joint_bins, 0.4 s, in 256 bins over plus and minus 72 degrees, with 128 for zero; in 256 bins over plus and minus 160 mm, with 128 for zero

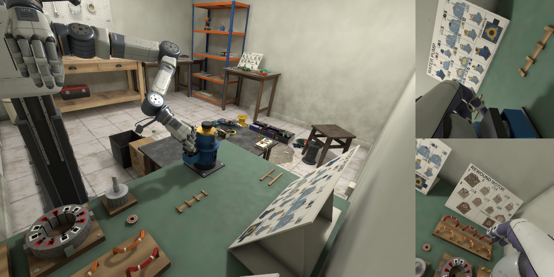R joints 141 -2 -111 103 -80 66 -79, 440 115 430, 0 0 -100, 100 0 0, 96, tips 15 -12 123, 21 106 124, 4 106 125, -13 107 122, -28 104 102. L joints 52 81 -86 119 10 -68 65, 459 481 131, 3 53 -85, -99 -11 -10, 29, tips 15 -14 124, 17 -71 125, 6 -45 63, -10 -43 56, -22 -41 51. Torso joints 746. Base. Camera 1022 130 537, -69 54 -48, 59 81 6

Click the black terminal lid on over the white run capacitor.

128 128 128 128 128 128 128 255 128 128 128 128 128 128 128 128 128 128 128 128 128 128 128 126 127 127 126 126 129 130 36 128 128 128 128 128 128 128 128 128 128 128 128 128 128 128 128 128 128 128
